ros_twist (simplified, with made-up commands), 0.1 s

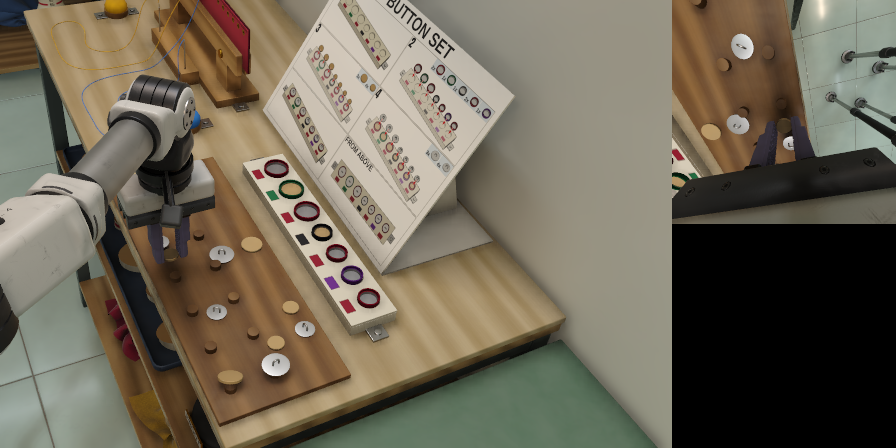R 580 82 38, 0 0 -100, -89 -45 0, 21. Camera 716 -663 774, 8 74 -67, 100 -2 10

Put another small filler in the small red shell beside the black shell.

twist: {linear: {x: 0.186, y: 0.027, z: 0.100}, angular: {x: 0.00, y: 0.00, z: 0.00}}
gripper: {position: 0.016}
